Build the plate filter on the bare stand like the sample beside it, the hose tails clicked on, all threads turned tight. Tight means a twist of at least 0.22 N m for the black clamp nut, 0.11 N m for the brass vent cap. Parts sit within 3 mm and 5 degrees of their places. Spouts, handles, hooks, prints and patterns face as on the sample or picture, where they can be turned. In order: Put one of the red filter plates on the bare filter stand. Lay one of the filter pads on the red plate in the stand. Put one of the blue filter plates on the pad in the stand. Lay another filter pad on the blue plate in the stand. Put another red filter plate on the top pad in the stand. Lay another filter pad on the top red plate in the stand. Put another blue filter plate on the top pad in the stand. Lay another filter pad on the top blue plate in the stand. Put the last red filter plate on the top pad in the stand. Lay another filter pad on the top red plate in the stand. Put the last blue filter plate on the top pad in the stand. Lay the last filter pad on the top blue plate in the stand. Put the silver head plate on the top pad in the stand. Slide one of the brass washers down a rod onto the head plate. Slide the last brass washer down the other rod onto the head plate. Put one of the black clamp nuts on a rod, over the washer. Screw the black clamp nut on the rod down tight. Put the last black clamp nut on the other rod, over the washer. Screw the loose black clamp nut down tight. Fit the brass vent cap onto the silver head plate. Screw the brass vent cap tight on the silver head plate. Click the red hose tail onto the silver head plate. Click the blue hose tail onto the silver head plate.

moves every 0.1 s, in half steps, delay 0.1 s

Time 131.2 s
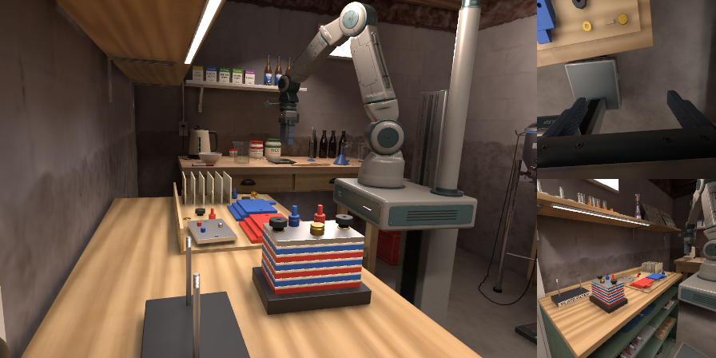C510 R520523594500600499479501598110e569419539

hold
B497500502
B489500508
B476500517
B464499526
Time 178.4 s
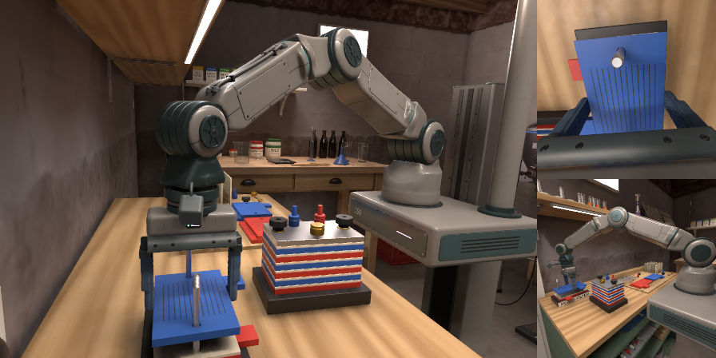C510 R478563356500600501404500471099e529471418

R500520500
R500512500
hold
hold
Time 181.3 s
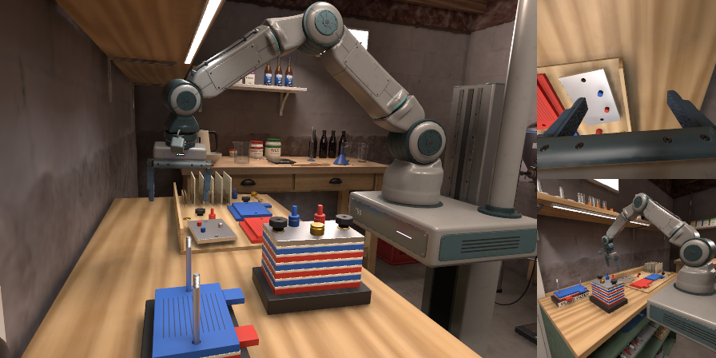C510 R449546448493598520404499473110e526447462

R474482628504500499500
R474484628
R476486628502500500500
R478484629504500501500
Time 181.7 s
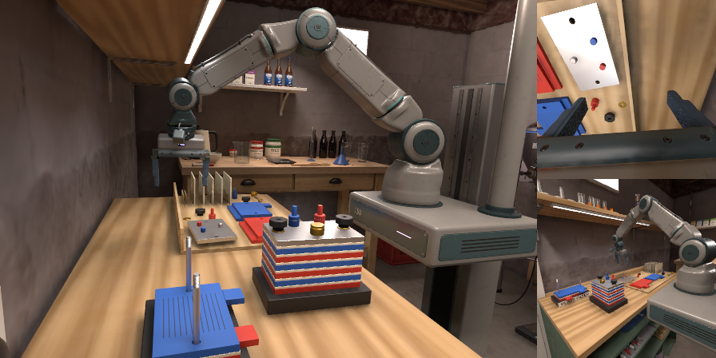C510 R444543471494597522404500474110e526447471

R478484629
R478486629
R480488629502500500500
R482486630504498501500
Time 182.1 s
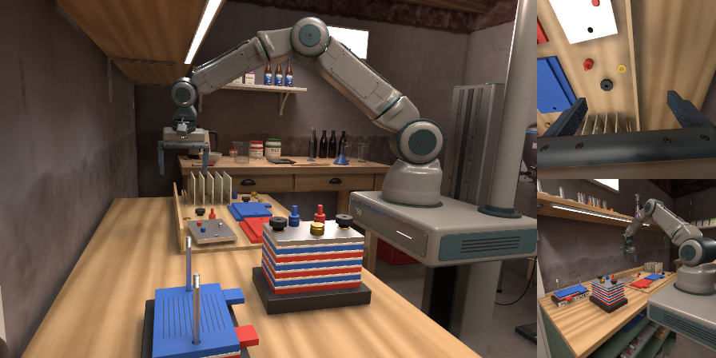C510 R440540497494597523404500473110e524449483

R484486628504498501500
R486486630504498501500
R488488631504498501500
R488488629506498501500
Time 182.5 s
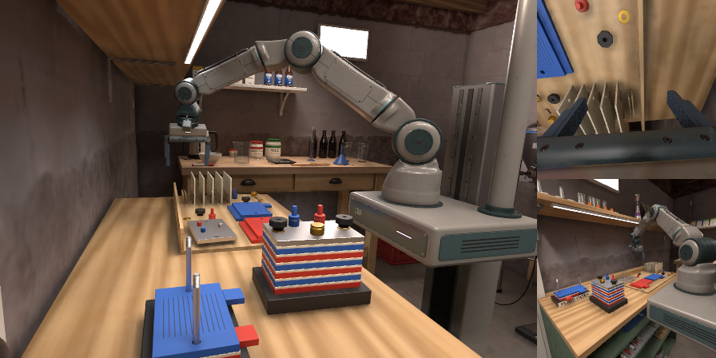C510 R436538524493597525404500472110e523455495

R491492617
R493494601503500503500
R496498573503500503500
R497502547504498501500
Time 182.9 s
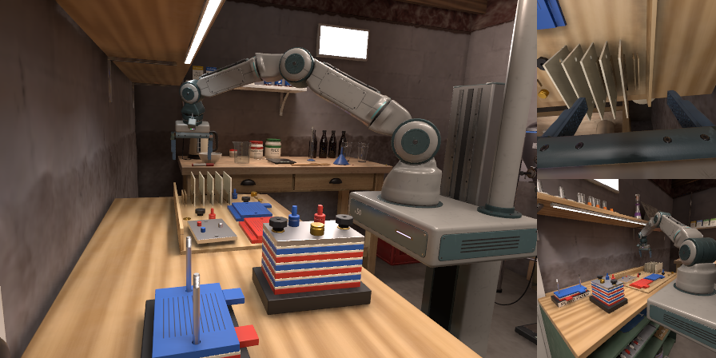C510 R434536548492596527404500472110e521463506

R499502520
hold
hold
hold
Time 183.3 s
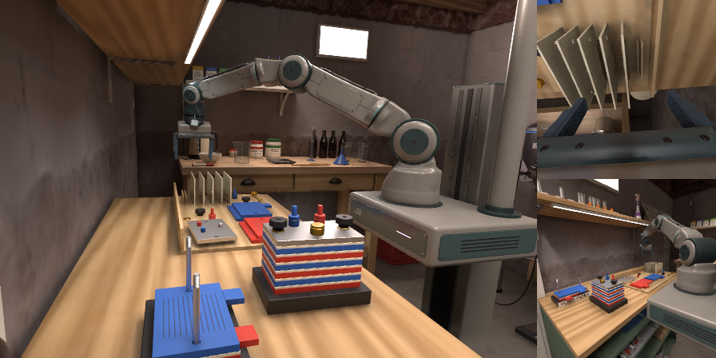C510 R434536555492595528404500471110e520466508

hold
hold
R500502502502500500460
R500504502504500501460
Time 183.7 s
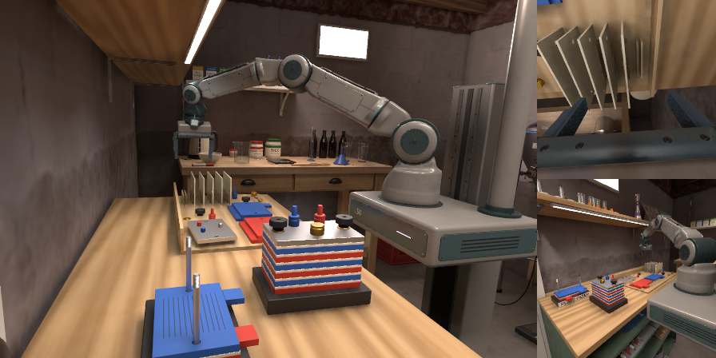C510 R434536554491595529404500471110e520466508

R500506502504500501460
R500504502504500501460
R499506504504500501460
R499510506508502502482
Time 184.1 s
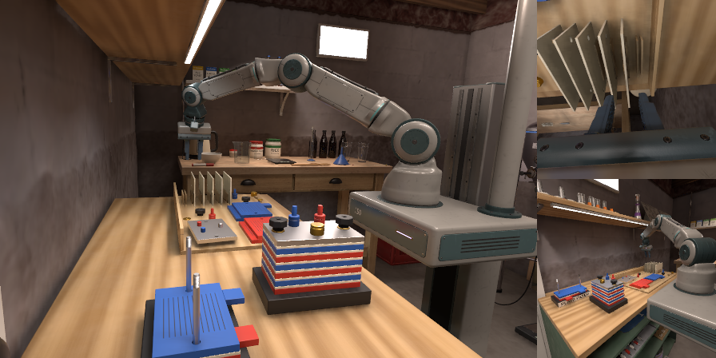C510 R434537555491594531404500471022e520465507

R497524512517502506500
R494538517527500509500
R493546519531500510500
R493544519531500510500
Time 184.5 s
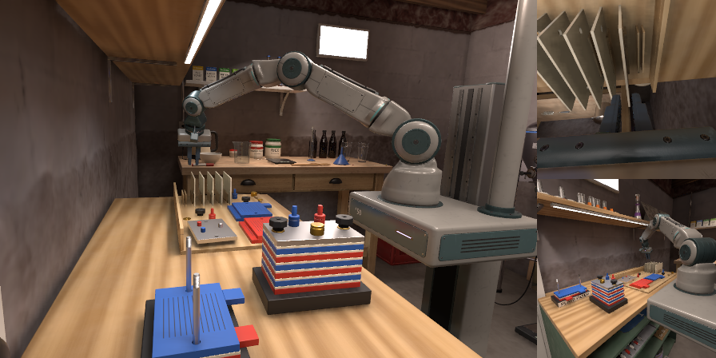C510 R433544558486588546404500472015e519465502

R495536513521500507500
R499530506512498503500
R500528502
R500528500
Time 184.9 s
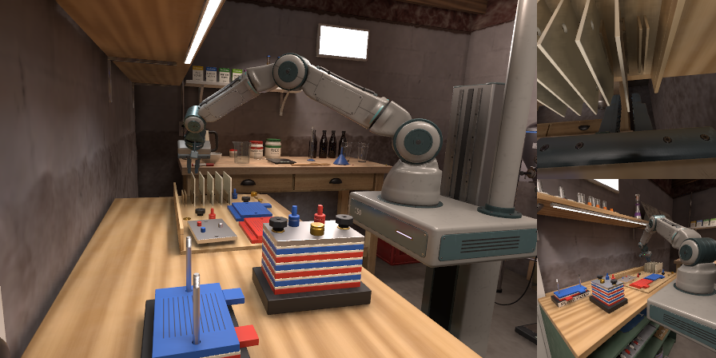C510 R432550560483582555404500471015e517466499

R500526500
R500522500
R500514500
hold
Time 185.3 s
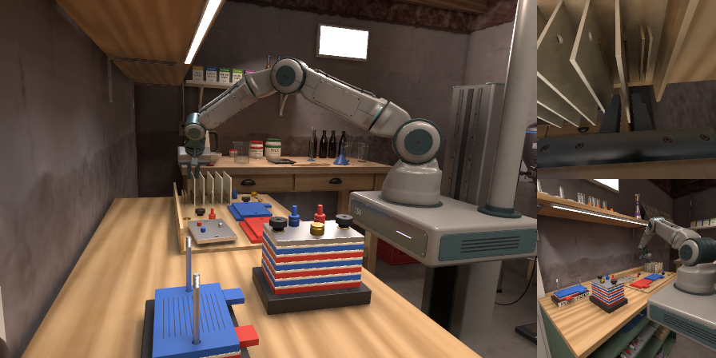C510 R432555560483582555404500471015e515469498

hold
hold
R500500500500502500485
hold
R500500500500500500500
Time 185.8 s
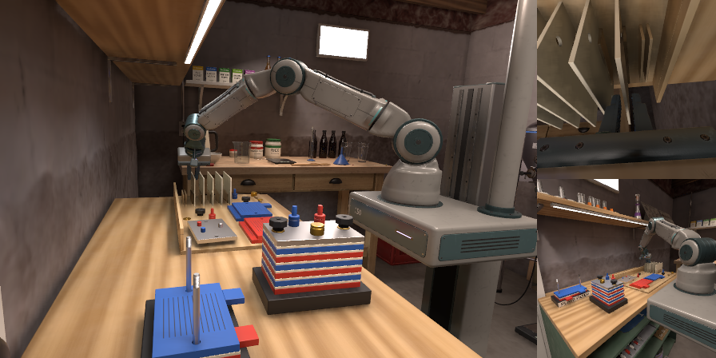C510 R432556560484582555404500472003e515469498

hold
R500492500
R500478500
R500460498
R500444498
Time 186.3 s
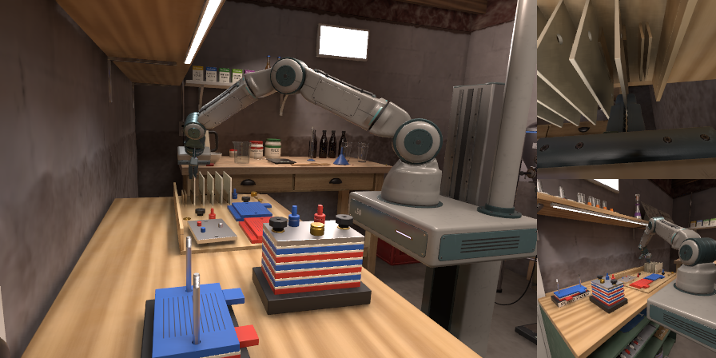C510 R432554560484582555404500471003e515468498

R507432487
R515420467500498502500
R527420435501498502500
R535426410501496502500
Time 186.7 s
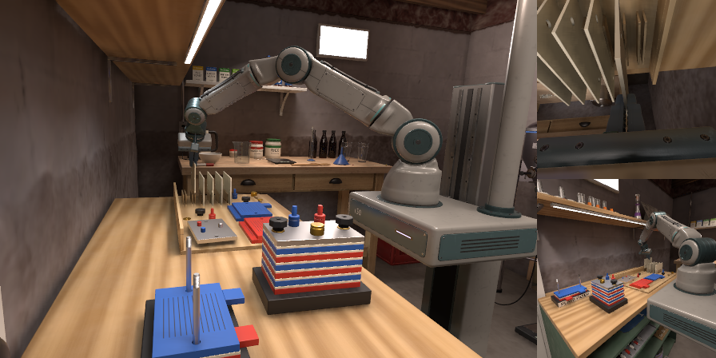C510 R433541557483582555404499471003e520460496

R539438394503498503500
R543448387503498505500
R542456381504498507500
R543464379504498509500e555444421
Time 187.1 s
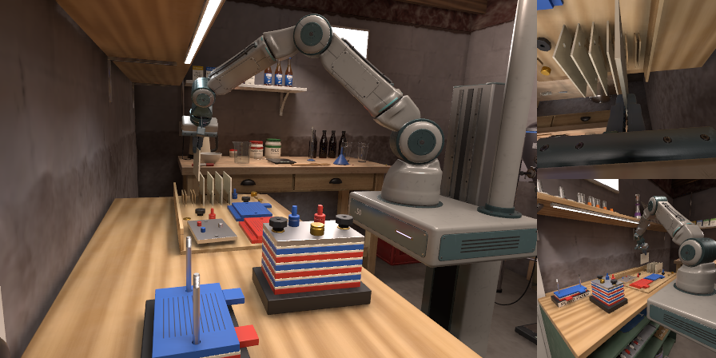C510 R441527537479580556405497468003e530443483

R541470378504498509500
R539474378503498511500
R539478376505498514500
R539482376504498516500
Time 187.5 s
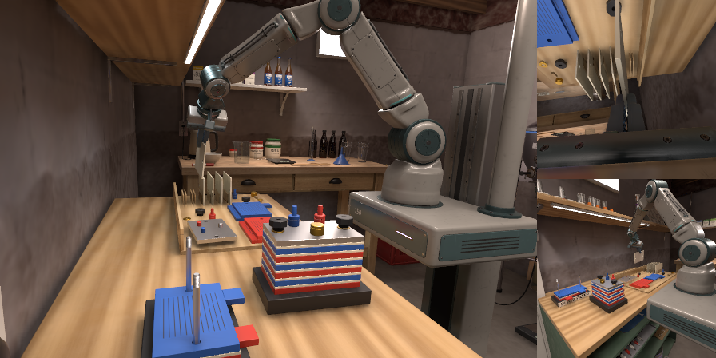C510 R450521512472576558406491466003e542433468

R538486373504498516500
R535490375504498517500
R534494374501498519500
R534496372500496523500
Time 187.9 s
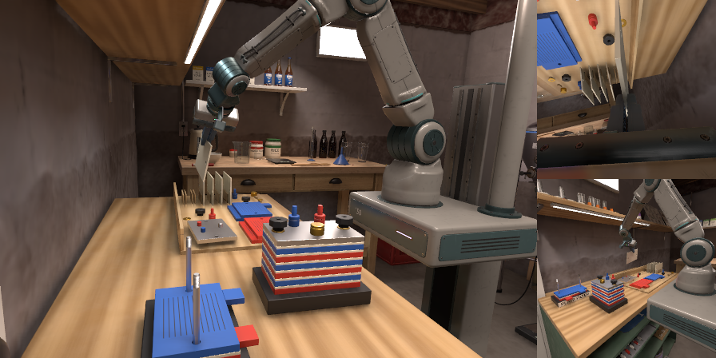C510 R458518486462570560409481464003e552427456

R532498372500496525500
R532500372500496527500
R530504371498498526500
R530506371495496528500
